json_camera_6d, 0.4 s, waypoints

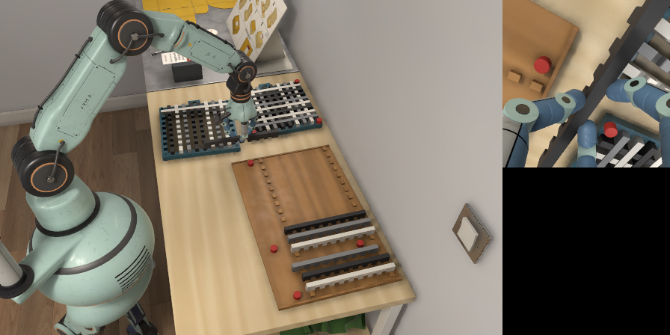R -29 -98 1466, 0 70 71, -22 -70 68, 27, tips 0 -10 146, 24 14 146, -23 14 146. Base. Camera 1073, 0 -69 -72
{"arm": {"position": [-0.029, -0.098, 1.466], "rotation": [-0.976, 0.158, -0.151, -0.219, -0.697, 0.683], "gripper": 0.027, "thumb": [0.000, -0.010, 0.146], "index": [0.024, 0.014, 0.146], "middle": [-0.023, 0.014, 0.146]}, "base": [0.000, 0.000, 0.000]}

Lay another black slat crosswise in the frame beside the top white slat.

{"arm": {"position": [-0.128, -0.177, 1.543], "rotation": [-0.979, 0.147, -0.141, -0.204, -0.705, 0.680], "gripper": 0.012, "thumb": [0.000, -0.001, 0.142], "index": [0.021, 0.007, 0.144], "middle": [-0.020, 0.008, 0.145]}, "base": [0.000, 0.000, 0.001]}
